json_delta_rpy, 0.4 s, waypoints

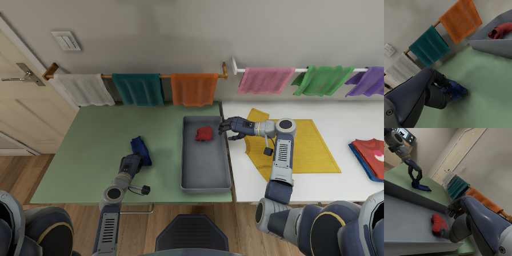R 486 -155 952, 17 44 -88, 33 82 47, 37, tips 15 21 124, 21 73 125, 4 73 125, -13 73 122, -28 76 109. L 395 242 850, 41 -2 -91, -91 4 -41, 3, tips 17 -42 122, 22 -60 126, 4 -60 125, -13 -55 122, -27 -57 109. Base. Head 0 55. Camera 104 0 1559, 57 0 -82, 0 -100 0

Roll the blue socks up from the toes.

{"right": {"position": {"x": -0.1, "y": 0.1, "z": 0.2}, "grip": 0.39, "thumb": {"thumb_x": 0.1, "thumb_y": -0.1, "thumb_z": 0.0}, "index": {"index_x": -0.1, "index_y": -0.7, "index_z": 0.0}, "middle": {"middle_x": 0.0, "middle_y": 0.1, "middle_z": 0.0}, "ring": {"ring_x": 0.0, "ring_y": 0.1, "ring_z": 0.0}, "little": {"little_x": 0.1, "little_y": -0.5, "little_z": 0.0}}, "left": {"position": {"x": 8.0, "y": 0.5, "z": 11.6}, "rotation": {"roll": 0.4, "pitch": 12.9, "yaw": 0.9}, "grip": 0.00, "thumb": {"thumb_x": 1.0, "thumb_y": -15.8, "thumb_z": -6.7}, "index": {"index_x": -2.0, "index_y": 13.0, "index_z": -5.0}, "middle": {"middle_x": 0.2, "middle_y": 5.9, "middle_z": -2.0}, "ring": {"ring_x": 0.0, "ring_y": 0.2, "ring_z": 0.0}, "little": {"little_x": 0.0, "little_y": 1.0, "little_z": 0.0}}}
